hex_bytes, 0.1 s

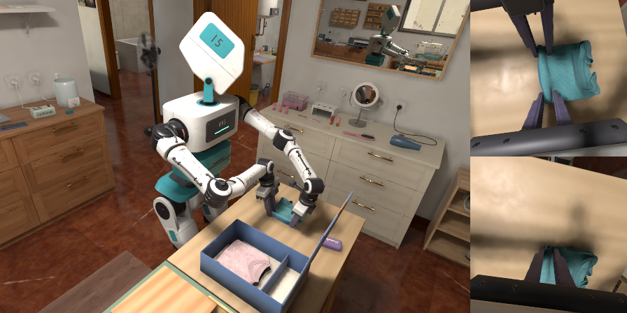R 225 906 1072, 23 97 1, 58 -15 80, 22. L 319 904 1003, -11 96 25, 59 -14 80, 22. Base. Camera 924, 3 50 87, 100 -6 0

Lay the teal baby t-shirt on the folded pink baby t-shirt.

8068097FF7F87FC801D7D7FC8088037F97FB7FCD81800800800
